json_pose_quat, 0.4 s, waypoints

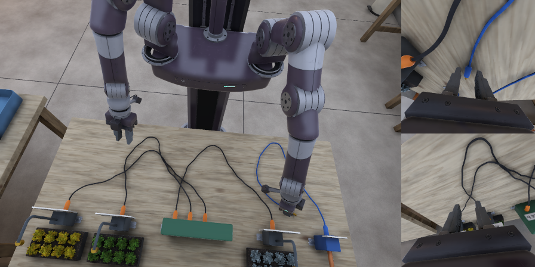R 328 -300 157, 34 -7 -94, 20 98 0, 34. L 495 369 30, 17 33 -93, -89 45 0, 34. Base. Camera 646 -4 891, -45 -1 -89, -10 99 4
{"right": {"position": [0.328, -0.300, 0.157], "rotation": [0.177, 0.098, 0.979, -0.020], "gripper": 0.034}, "left": {"position": [0.495, 0.369, 0.030], "rotation": [0.163, -0.514, 0.836, 0.098], "gripper": 0.034}, "base": [0.000, 0.000, 0.000]}

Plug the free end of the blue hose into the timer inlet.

{"right": {"position": [0.328, -0.300, 0.156], "rotation": [0.177, 0.098, 0.979, -0.021]}, "left": {"position": [0.497, 0.372, 0.014], "rotation": [0.165, -0.514, 0.836, 0.098]}}
